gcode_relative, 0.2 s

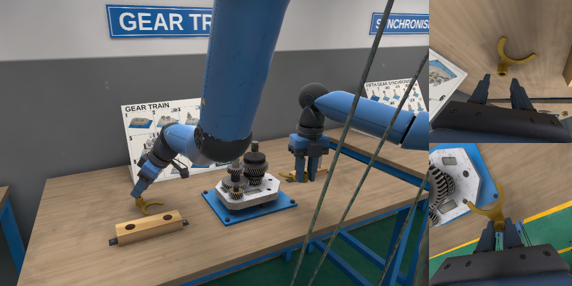R 321 -95 125, 0 0 -100, -26 -97 0, 24. L 574 328 55, 33 46 -83, -81 58 0, 44. Base. Camera -225 417 493, 86 -37 -35, -40 -92 -1

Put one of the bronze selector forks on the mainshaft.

T1 G91 G1 X7.1 Y28.7 Z-7.0 A-0.5 B0.0 C10.9 S0.0
